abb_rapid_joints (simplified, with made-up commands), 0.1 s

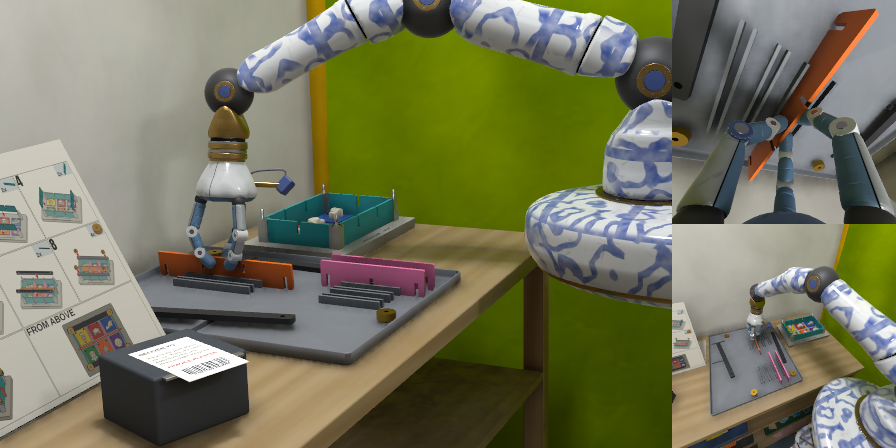R joints -9 66 18 55 -8 59 -69, 646 222 841, -1 18 -98, 1 98 18, 14, tips 0 -3 144, 17 13 147, -17 12 147. Torso joints 538. Base. Camera -255 1605 1286, 44 -86 -24, -89 -45 -4
MoveAbsJ [-9.0,65.8,18.5,54.5,-8.0,58.8,-69.3], v10, fine, tool0;
g_MoveTo 14.3;
Set_thumb [0.0,-3.4,144.0];
Set_index [17.0,12.5,146.7];
Set_middle [-16.9,12.3,146.8];
Set_torso [537.7];
Set_base [0.0,0.0,0.0];

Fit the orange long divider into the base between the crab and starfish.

MoveAbsJ [-8.9,65.2,18.6,54.8,-7.9,59.2,-69.2], v30, fine, tool0;
g_MoveTo 0.0;
Set_thumb [0.0,6.3,138.6];
Set_index [15.4,2.1,144.7];
Set_middle [-15.3,1.9,144.3];
Set_base [0.1,0.2,0.0];
